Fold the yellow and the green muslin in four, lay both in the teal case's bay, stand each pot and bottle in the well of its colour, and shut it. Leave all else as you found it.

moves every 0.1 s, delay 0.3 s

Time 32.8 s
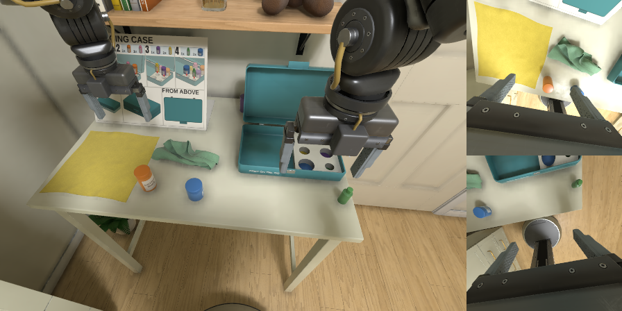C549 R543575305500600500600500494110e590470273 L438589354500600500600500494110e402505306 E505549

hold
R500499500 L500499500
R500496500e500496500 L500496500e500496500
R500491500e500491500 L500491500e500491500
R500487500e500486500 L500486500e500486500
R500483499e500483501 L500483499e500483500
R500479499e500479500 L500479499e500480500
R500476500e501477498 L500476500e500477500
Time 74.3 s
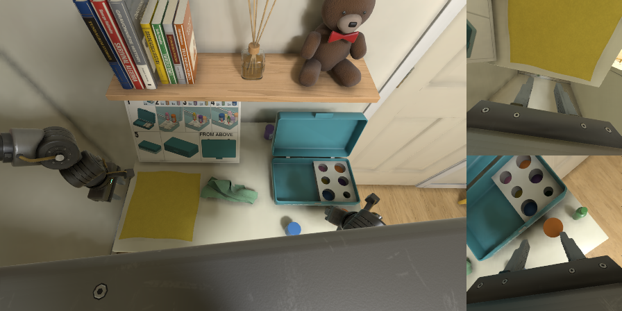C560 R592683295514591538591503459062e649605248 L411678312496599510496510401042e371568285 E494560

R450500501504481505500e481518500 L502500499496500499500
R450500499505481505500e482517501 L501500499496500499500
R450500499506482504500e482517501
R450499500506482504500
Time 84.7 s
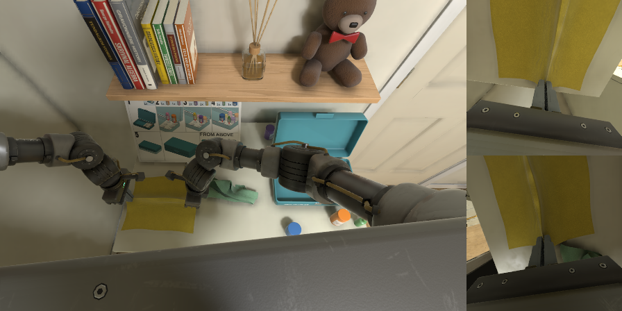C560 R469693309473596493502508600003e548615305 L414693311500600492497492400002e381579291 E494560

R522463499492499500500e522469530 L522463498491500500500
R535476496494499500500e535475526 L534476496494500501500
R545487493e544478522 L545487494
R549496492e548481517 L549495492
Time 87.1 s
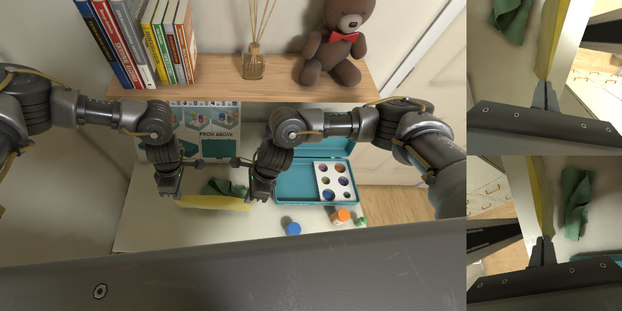C560 R519673302473594480500521598002e597596321 L463673304500598479497479402002e412574313 E494560

R499524485510502500500 L499523484510500500500
R499522484510502500500 L500521484509500499500
R499520483509501500500 L499520483509500499500
R499517483509501499500 L499518483509500500500e500519491
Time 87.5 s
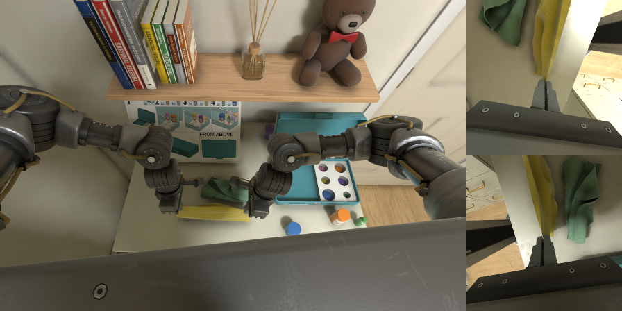C560 R519682297474596492502509600002e596603317 L463682299500600491497491400002e411580310 E494560

R499516484508501499500 L499516483509500500500e502517492
R500514485508501500500 L500514485508500500500
R500513486507501500500 L500513486507500499500
R500511487506501500500e501511488 L500511487506500499500
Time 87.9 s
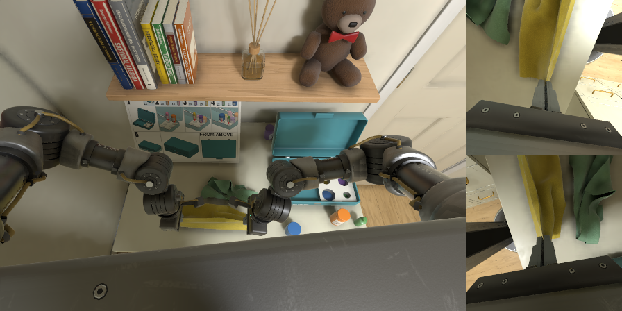C560 R518690290474597505503496600002e595612310 L463690292500600504497504400002e410590306 E494560

R499510488506501500500e500508491 L499510488506500500500e494519485
R499509489506501500500 L499510489506500500500e493520483
R499509489505500500500 L499509490505500500500e492518483
R499508489505500500500 L500508490505500500500
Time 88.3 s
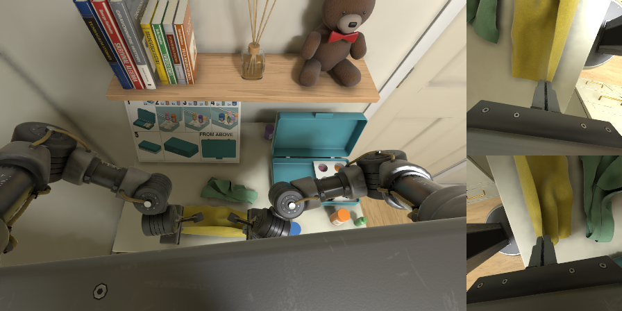C560 R518696284475595516505485599002e596618303 L463696285501599515497515401002e410599300 E494560

R500507491505501500500 L500507490505500500500
R500507491504501500500 L499507491505500499500
R499506492504500500500 L499507491504500499500e492509488
R500504495e491499504 Le494507491
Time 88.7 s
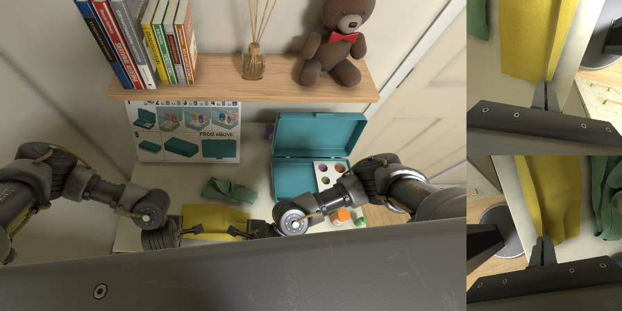C560 R518699280475594522505478597002e595620302 L463699282500598521497521402002e408604295 E494560

L500501498501500500500
hold
L501500500
hold
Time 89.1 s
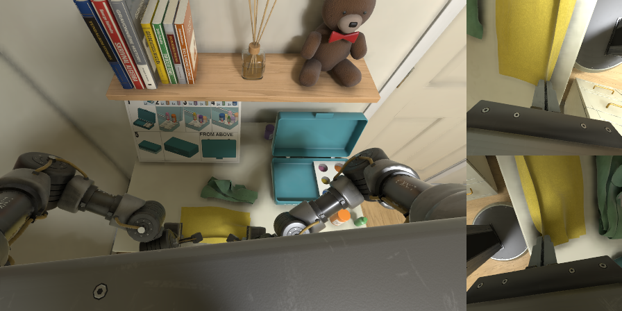C560 R518701277475593526506474596002e590619304 L463701279501597526498526403002e406608291 E494560

hold
hold
R500500500500500500538 L500500500500500500530
hold
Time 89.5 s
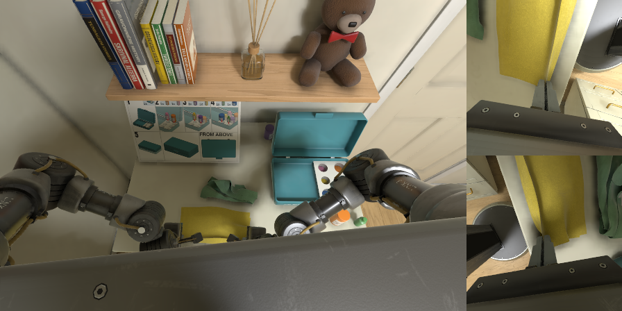C560 R518701277475593526506474596002e590619303 L462701279501597526498526403002e406608291 E494560

hold
hold
hold
hold
